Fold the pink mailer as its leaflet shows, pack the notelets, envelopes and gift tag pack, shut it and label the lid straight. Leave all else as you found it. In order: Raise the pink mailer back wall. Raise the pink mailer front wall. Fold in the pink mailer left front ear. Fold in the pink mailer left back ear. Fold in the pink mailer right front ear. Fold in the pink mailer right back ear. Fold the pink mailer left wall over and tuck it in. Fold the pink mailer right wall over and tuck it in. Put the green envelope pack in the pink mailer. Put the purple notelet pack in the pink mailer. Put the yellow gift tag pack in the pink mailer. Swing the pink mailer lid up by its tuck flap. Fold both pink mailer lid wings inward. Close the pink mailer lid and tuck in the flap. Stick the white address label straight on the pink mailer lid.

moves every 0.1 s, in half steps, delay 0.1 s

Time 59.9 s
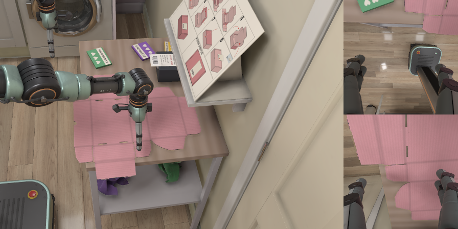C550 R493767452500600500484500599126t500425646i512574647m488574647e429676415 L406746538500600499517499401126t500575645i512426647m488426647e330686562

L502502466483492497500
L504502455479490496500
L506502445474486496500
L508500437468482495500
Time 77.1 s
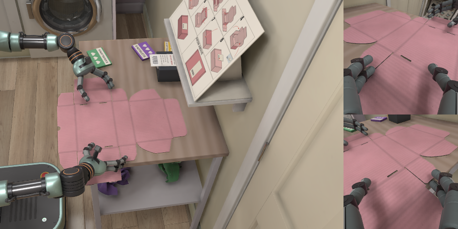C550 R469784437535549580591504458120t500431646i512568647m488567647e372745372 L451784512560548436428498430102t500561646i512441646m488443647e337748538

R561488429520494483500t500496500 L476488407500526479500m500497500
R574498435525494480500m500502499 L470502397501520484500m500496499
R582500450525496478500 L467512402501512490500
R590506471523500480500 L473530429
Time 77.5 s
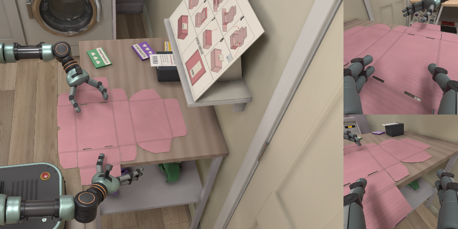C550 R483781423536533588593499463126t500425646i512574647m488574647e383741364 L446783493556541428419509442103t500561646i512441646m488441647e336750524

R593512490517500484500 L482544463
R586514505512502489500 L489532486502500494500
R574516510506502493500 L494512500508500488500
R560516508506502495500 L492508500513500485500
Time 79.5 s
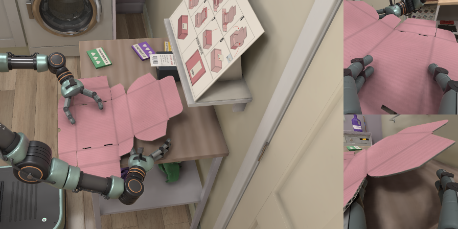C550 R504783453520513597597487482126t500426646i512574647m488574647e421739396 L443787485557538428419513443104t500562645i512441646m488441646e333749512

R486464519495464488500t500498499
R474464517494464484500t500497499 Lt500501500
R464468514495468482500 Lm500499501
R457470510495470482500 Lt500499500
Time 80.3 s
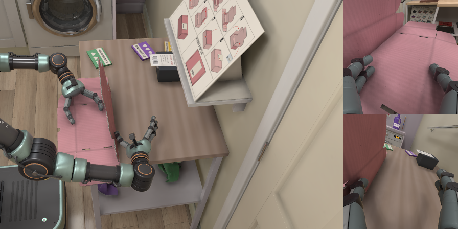C550 R490772458485521597590463522126t500428646i512574647m488574647e424737397 L443788485556539427418510443105t500563645i512441646m488442647e334749513

R464510493 Lt500497501
R487506496498500499500t500492497
Rt500492497 Lt500498501
Rt500491497 Lt500498501m500498500
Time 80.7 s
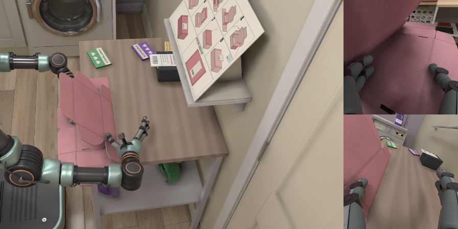C550 R484773457487524596589460522126t500427646i512574647m488574647e415742394 L443788485555539426418509443104t500562645i512441646m488440647e334749513

R509504497501502504500t500503499i500493500m500493500 Li500499500
R535502494505502510500t500509499i500488500m500488500
R561498491510504516500t500510499m500489500 Lm500498499
R567504493509510519500t500509499i500490499m500489499 Lt500498501m500498499
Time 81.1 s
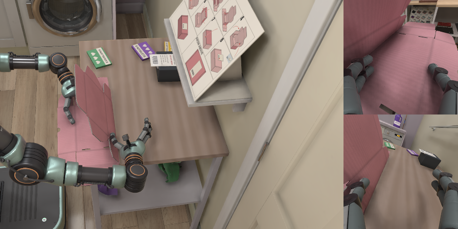C550 R489772456487520597591464520114t500434646i512565647m488565647e418740395 L443788485555539426418509443104t500561646i512440647m488440647e334749513

R557516492506520523500t500507499i500490499m500489499
R543526490504528522500t500506500i500489500m500489500
R534528485502530520500t500506500i500489500m500488500
R525530485501532517500t500506500i500488500m500487500
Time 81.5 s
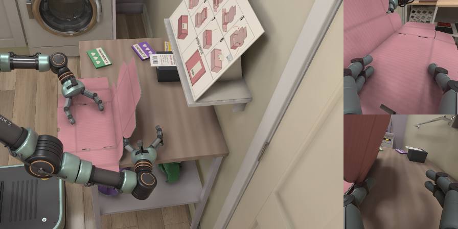C550 R500776454499514599597477505093t500443646i512553647m488552646e430733397 L443788485555539426418509444104t500562646i512440647m488440647e334749513

R518530482502532515500t500507500i500488500m500488500 Lt500497500
R506522460498522512500t500508500i500488500m500488500 L498500501
R499508429491508510500t500509500i500488500m500488500 L498474501
R495498407487500509500t500509500i500490500m500495500 L473464498499500502500
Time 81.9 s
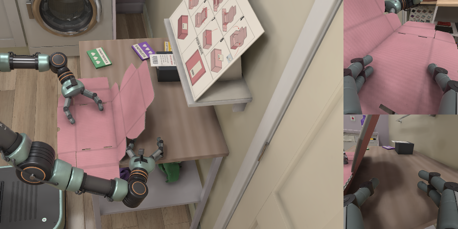C550 R503781448515516598598487487071t500451646i512539647m488538646e424737394 L442787485555540427418509444103t500560646i512440647m488439646e334749513

R488492400488496511500t500509500i500495500m500495500 L435472493493502502500t500501500m500501500
R472488412488492513500t500509500i500497500m500497500 L407488489487502500500t500502500
R456486432485488516500t500508500m500499500 L403494488485502500500
R435488459483484514500t500509499i500491499m500492499 L407496489484504497500
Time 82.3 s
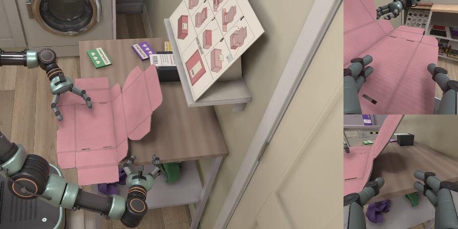C550 R500780428509526596600495492053t500462646i512532647m488532647e421736382 L429783483554537424417505444104t500560646i512440647m488439646e323745512

R417490479485478508500t500504500i500499500m500499500 L408498487485504495500
R404492492489476503500t500508498i500494499m500494499 L410500486483502495500
R401494497492476500500t500501500i500503500m500502500 L410502481481502494500
R411496519492476493500 L412510473481500492500
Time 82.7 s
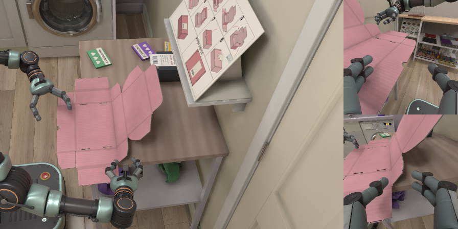C550 R482778424493536593600500507041t500470645i512527646m488528646e410739374 L410782480553526419416501445104t500561646i512440647m488439646e309737514

R428498551494474486500m500503501 L417520464483500488500
R442500574495474482500 L440542463483500488500
R447502584495476482500 L466564467481502488500
R453502586494480484500 L499574475485502489500
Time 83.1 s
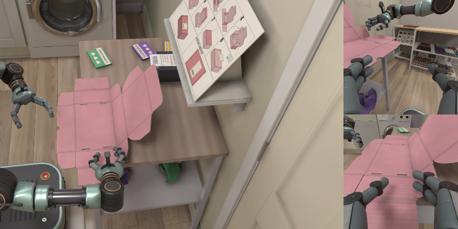C550 R467778435481542589596491525045t500469645i512530646m488531647e401743375 L396788472555511417417500445104t500561646i512440647m488439646e302731510

R459504588496484486500 L522572482490500493500
R464508592497486489500 L549554490
R470512591498492493500 L571528499
R480522588499496496500 L561510504
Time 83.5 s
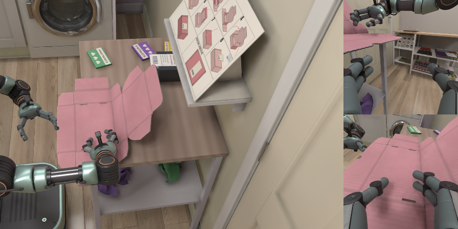C550 R459780453476546585592483536045t500469645i512530646m488531647e395748388 L402801469555503417417500445104t500561646i512440647m488439646e315740508

R489536578 L529502502
R497544551 L502500501
R497546522
R497534503 L490484497
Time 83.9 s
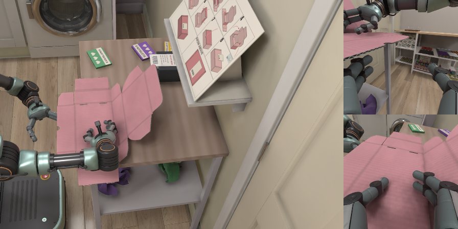C550 R457787467475546585591482537044t500469645i512530646m488531647e394750402 L408801470555503416416500445104t500561646i512440647m488439646e321743509

L480466496502500501500
R501526496 L486452498503500503500
Rt500496502 L496446499505500504500
Rt500495502 L510444501507500504500
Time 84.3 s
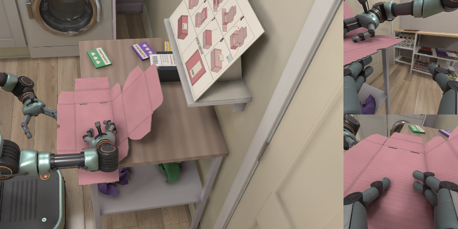C550 R456788467474545585591483537042t500471644i512530646m488531647e395750403 L405794469555506416416500445104t500561646i512439646m488439646e315740507

R501526496t500495503 L520442504509500505500
Rt500494503 L531448507510500503500i500502501
L543454509511502503500i500501500
Rt500493502 L551462511513504506500
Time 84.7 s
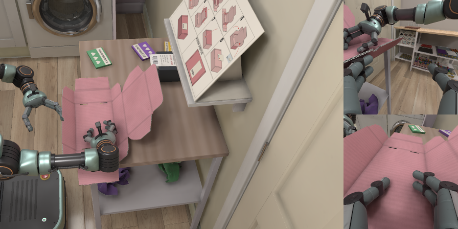C550 R457788467474545585591483537042t500471645i512530646m488530647e395750403 L409784470554513417416499445104t500561646i512441647m488439646e310737504

L554468514517508507500
Rt500492502 L556480515522512511500i500496500
L557490517526512512500i500494500
Rt500491502 L544498513520508510500i500494499
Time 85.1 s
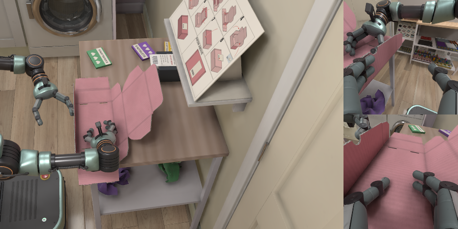C550 R457787467474545585591483537042t500471645i512530646m488530647e396750403 L418779472547528416413500451101t500561646i512443647m488443647e316740504

L525500508i500495499
Rt500490502 L510502503502502501500i500495499m500491499
Rt500490502 L506502502i500496499m500490499
Rt500489502 Lt500497500i500498499m500496499
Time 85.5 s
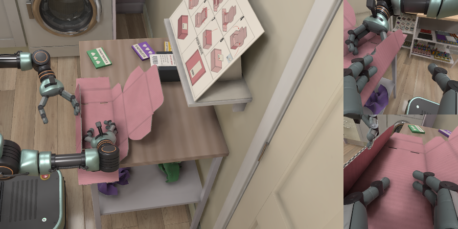C550 R457788467474545585591483537042t500471645i512530646m488530647e396750403 L422778473544535417412500453100t500561646i512440647m488447647e321743504

L494504500493498496500t500489500i500509500m500508499
Rt500488502 L475508499482496490500t500487500i500512500m500509499
L456516499477494487500t500489500i500512500m500511500
L449520501479492487500t500494500i500512500m500510500
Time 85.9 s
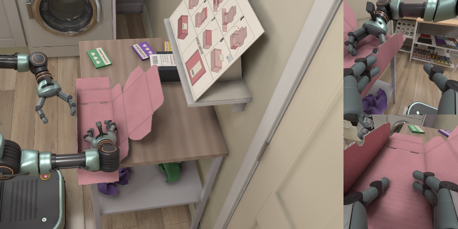C550 R457787467474545585592483537044t500470645i512530646m488530647e396750403 L418779473547526416413500451082t500550646i512450647m488453647e318742506

Rt500488502 L452524506482492490500t500496500i500510500m500505500
L455530511485494493500t500496500i500505500m500505500
L461536519489498495500t500493500i500504500
L467540528493500496500t500499500i500504500m500505500
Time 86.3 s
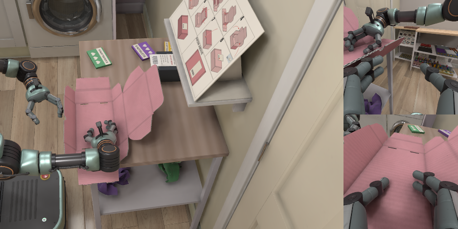C550 R457787467474545585592483537044t500469645i512530646m488530647e396750403 L408784475553512416415500447068t500545646i512460647m488460647e310738510

Rt500488503 L472520552501506498500t500500499i500501500m500501500
Rt500487503 L473496582508516500500t500497500i500503500m500503500
L477482604512522502500t500484498i500510499m500510499
Rt500487502 L482484607514522502500t500496500i500500499m500499500
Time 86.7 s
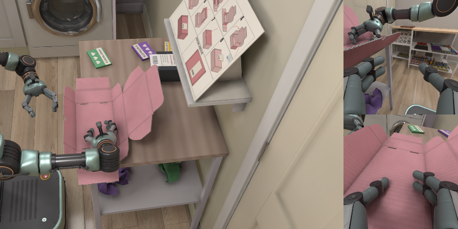C550 R457787467474545585592483537044t500469646i512530646m488530647e396750403 L401786488547513412412502453061t500542646i512463647m488463647e308737525

L486488609514522502500i500498500
L489492607512520502500
Rt500488502 L502494605513522500500
L521494596515524498500
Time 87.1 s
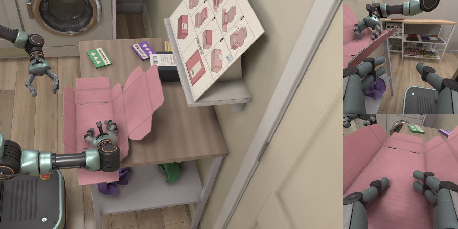C550 R457787467474545585591483537044t500469646i512530646m488530647e396750403 L397784511532522408405505468058t500538645i512463647m488463647e311730554

L553496574516522496500i500499500
L585498551515518498500
Rt500488501 L603502519511512499500
L604504487508508500500
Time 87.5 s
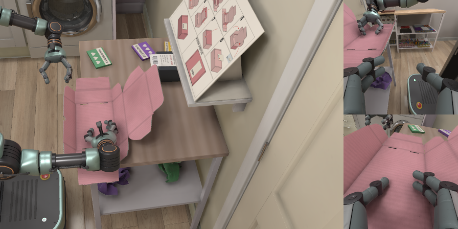C550 R457787467474545585591483537044t500469646i512530646m488530647e396750403 L410784525519532407402510484059t500539645i512462647m488462647e326732565

Rt500489501 L582504450
L556498419
Rt500490502 L555482435501498502500
L578466478500496506500
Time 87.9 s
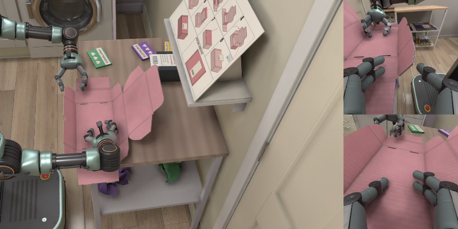C550 R457787467474545585592483537045t500468645i512530646m488530647e396750403 L425784513516534407401509486059t500539645i512462647m488462647e340743553

L587468480499496510500
Rt500490503 L581482447497498510500
L558500417498504508500
L535516410500514508500
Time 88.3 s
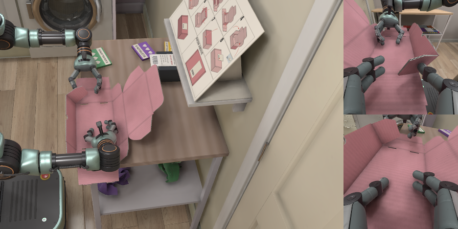C550 R457787467474545585591483537044t500469645i512530646m488530647e396750403 L441779506515534407401503485061t500540645i512462647m488462647e354748545

L518522428500516506500t500498500
L508520452501512502500
L499518470502510501500
L493518475500508500500
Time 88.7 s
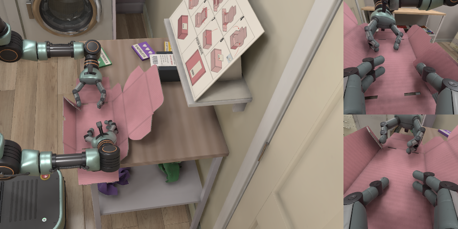C550 R457787467474545585592484537044t500469645i512530646m488530647e396750403 L444783492505534406400500495059t500538645i512462647m488462647e365751532

L488516478500506500500
L480512483500504500500t500501500
Rt500491502 L487494517499494502500
L501472559501482504500
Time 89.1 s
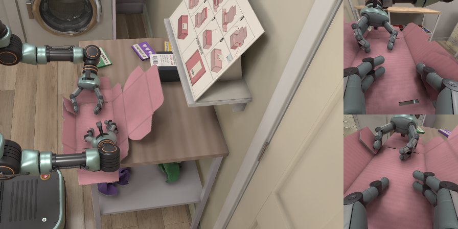C550 R457787467474545585592484537044t500469645i512530646m488530647e396750403 L441785488501534406400500499058t500537645i512462647m488462647e365751528

L508464592498474512500
L507472602496472520500t500502501
L504484604496470528500t500501500
L507492600495470532500
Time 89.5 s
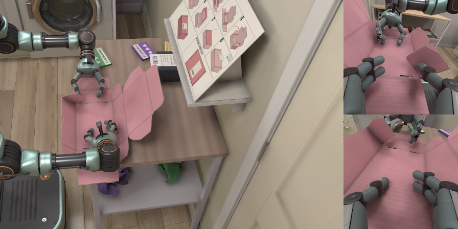C550 R457787467474545585592484537044t500469645i512530646m488530647e396750403 L442779507514534407402489481060t500540646i512462647m488462647e358749542

Rt500491501 L516496593492468535500
L524498578490466534500
L523500555492474525500
L512500522497488510500
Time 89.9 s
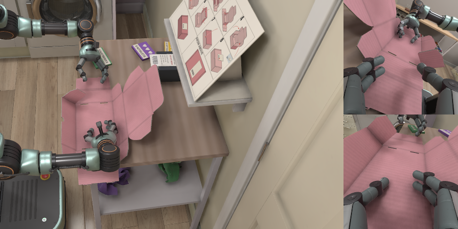C550 R457788467474545585592484537044t500469645i512530646m488530647e396750403 L446778526528534410415465461060t500539645i512462647m488462647e355744556

hold
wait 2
Rt500491503
L502502499
L506504500
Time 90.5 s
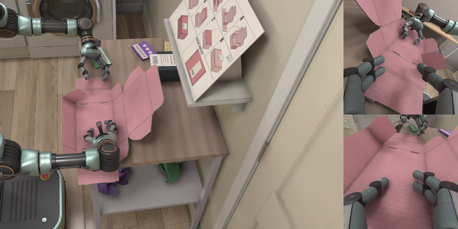C550 R457788467474545585592483537044t500469645i512530646m488530647e396750403 L447778527529534411417463459060t500540645i512462647m488462647e355743557

hold
hold
hold
L539504516498494506500
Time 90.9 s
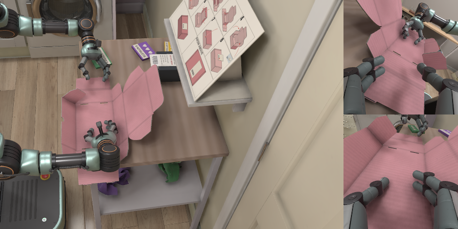C550 R457787467474545585592484537044t500469645i512530646m488530647e396750403 L447779527529534411417463459060t500540645i512462647m488462647e356743557

L577508527497488511500
L601516524
L598524502
L575516460502514501500
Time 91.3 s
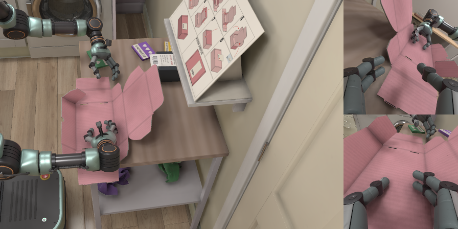C550 R457787467474545585591483537044t500470645i512530646m488530647e396750403 L460781531532534411421458455060t500540645i512462647m488462647e369743555

L539504426502528501500
L492484431502526501500
L453468456502516501500
L430462462
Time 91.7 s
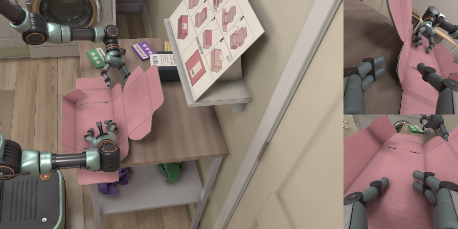C550 R458787467474545585592484537044t500469645i512530646m488530647e396750403 L469781520519534408415458467060t500540645i512462647m488462647e385741547

L432464450
Rt500491501 L456480424499496498500
L485494406500494494500i500502500
L504508411501490490500
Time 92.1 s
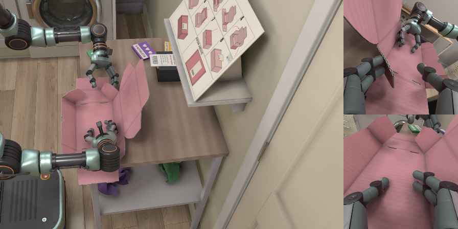C550 R457787467474545585591484537044t500469645i512530646m488530647e396750403 L456775509518535408414459468061t500540645i512460646m488462647e369747544

L509516428502488488500i500503500
Rt500491502 L511518451502490488500
L514518467503492490500
L521520479502494492500i500499500
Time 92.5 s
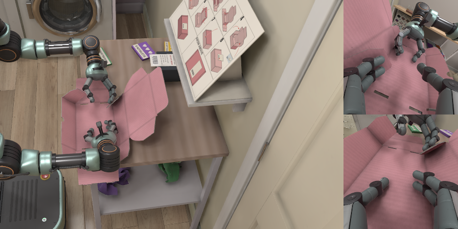C550 R457788467474545585592483537044t500469645i512530646m488530647e396750403 L457777494528534410414467461060t500540645i512463646m488462647e363751531

L520516489i500499500
L502492520498504506500
L481472551496512513500
L483468576495516517500
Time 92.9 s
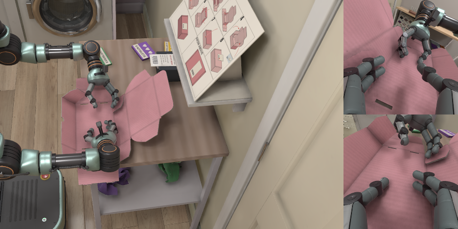C550 R457787467474545585592483537044t500469645i512530646m488530647e396750403 L459779493530534411414468459060t500540645i512462646m488463647e364751529

Rt500491503 L495476586495518515500
L504490576500516500500
R496522493t500486502i500505500m500504500 L502498557503512484500
R495494482497504497500t500481501i500508500m500508500 L479470527505508485500
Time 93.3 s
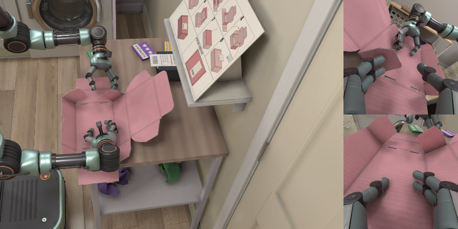C550 R457787467474545585592484537044t500469645i512530646m488530647e396750403 L457774509517534407413461470060t500540645i512462646m488462647e370747543

R496468465498506501500t500480501 L457436497507504492500
R497462434504512507500t500484500 L448428464523504492500
R498474403507516512500t500502499 L454440444540508491500
R497490386508518515500t500509499 L476464441544514484500
